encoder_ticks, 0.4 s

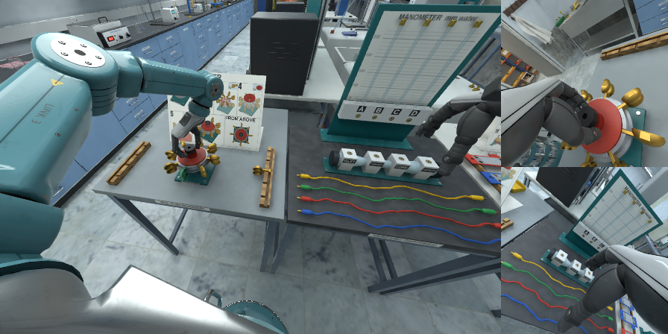R joints 105 53 -73 117 72 -92 61, 496 -222 1148, 0 0 -100, 100 0 0, 96, tips 15 -12 123, 21 106 124, 4 106 125. L joints 112 33 -132 65 113 -103 172, 495 378 965, 0 0 -100, 87 -49 0, 38, tips 16 -20 124, 20 -75 125, 3 -72 125. Torso joints 310. Base. Camera 142 27 1364, 64 23 -74, 34 -94 0
3248,2655,1217,3375,2869,1005,2737,96,15,-12,123,21,106,124,4,106,125,3321,2419,550,2783,3330,872,4010,38,16,-20,124,20,-75,125,3,-72,125,310,0,0,2048

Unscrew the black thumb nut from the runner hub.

3249,2654,1217,3375,2869,1004,2738,96,15,-12,123,21,106,124,4,106,125,3384,2472,536,3016,3124,951,3810,39,15,-19,124,21,-74,125,4,-74,125,310,0,0,2048
